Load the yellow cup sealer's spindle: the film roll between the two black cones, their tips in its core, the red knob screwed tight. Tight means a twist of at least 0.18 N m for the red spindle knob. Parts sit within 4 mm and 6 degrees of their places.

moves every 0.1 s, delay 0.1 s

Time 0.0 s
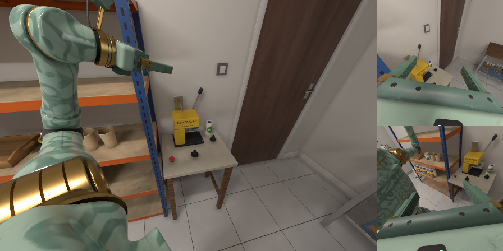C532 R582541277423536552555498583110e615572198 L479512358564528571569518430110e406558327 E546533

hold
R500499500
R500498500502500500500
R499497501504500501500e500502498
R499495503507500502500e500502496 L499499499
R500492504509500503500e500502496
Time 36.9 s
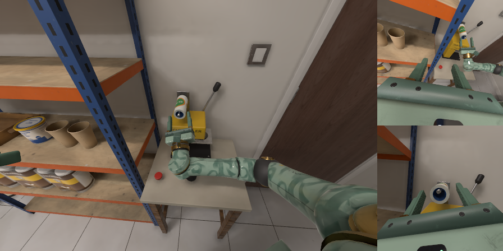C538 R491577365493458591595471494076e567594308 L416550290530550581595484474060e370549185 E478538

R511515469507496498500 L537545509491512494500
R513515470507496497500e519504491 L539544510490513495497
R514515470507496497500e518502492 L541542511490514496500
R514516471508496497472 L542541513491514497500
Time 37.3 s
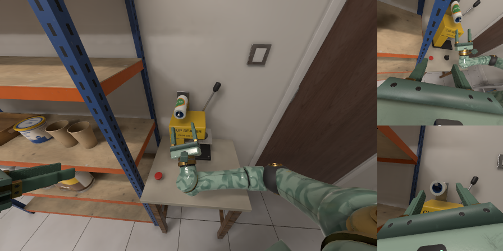C538 R496582352487450586595468496076e574597303 L431569294547556568588473462057e371564199 E478538

R514517472508495498500 L540540514492513499500
R515518472508495497500 L540539515493512501500
R516518472509495497500 L541537517494512504500
R516517473509495497500 L540535519495511506500
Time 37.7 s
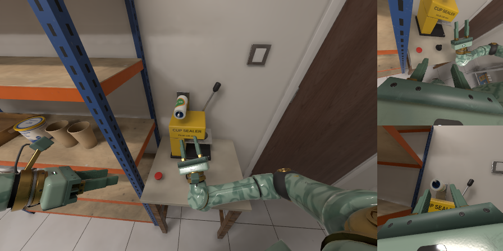C538 R501589340479442579594465499048e582598299 L448587300560562550579465449057e377578217 E478538

R516518474509495497500 L539534522496510508500
R517519474509495497500 L539534523497509510500
R518520474509494498500e511501491 L540533525498507512500
R517519475508494498500 L538531526499506513500
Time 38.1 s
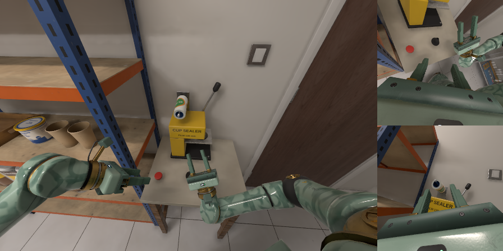C538 R508597329471434569592461501048e588599294 L466602309559572536574470439057e387583237 E478538

R517519476507495498500 L537530528500505514500
R518520476507495499500 L537530530500503514500
R519520478506495500500 L537531531500502514500
R518519480504495501500 L536532532500502513500
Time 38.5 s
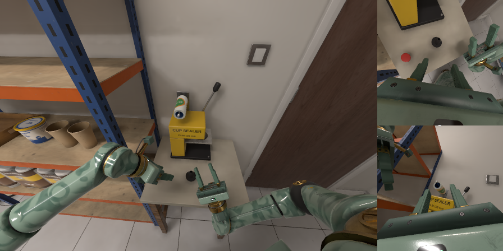C538 R515606319465428559591458504048e592600290 L482616320547583531573483433057e402583256 E478538

R516516485503496501500 L533533530500501512500e548492532
R513513488502497502500 L529534528500501511500e548491526
R511510492 L523532524500500509500e544494519
R508507495500499502500 L515529518500500507500e534495512
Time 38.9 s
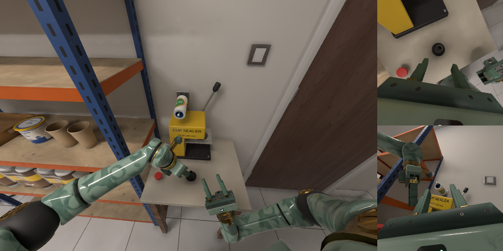C538 R522613312462424553591459507048e594603284 L496630332532590528572496431057e423580270 E478538

R505505497500499502500 L508521511500499504500e522496507
L503512506e510499503
L501505503
L500502501
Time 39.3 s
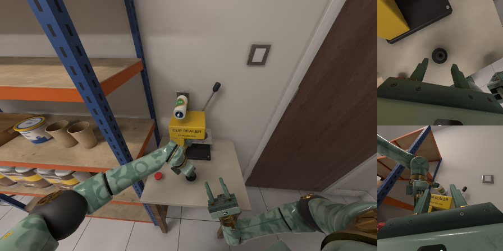C538 R524615311463423553592461508048e594604282 L501639337526593528572500431057e433578274 E478538

hold
hold
L500501500
L502507501
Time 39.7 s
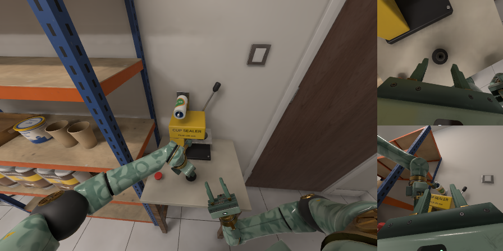C538 R524615311463423553592462508048e594604282 L501640337526592528573500431057e434578274 E478538

L504514503
L506522506
L506526508
L507526508
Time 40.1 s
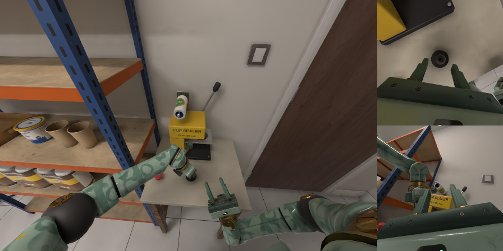C538 R524615311463423553592461508048e594604282 L503647339526592528572500431057e438580273 E478538

L507523508
R501500499501499500500 L506518505
L503511503
R500499500500500500500 L501505501
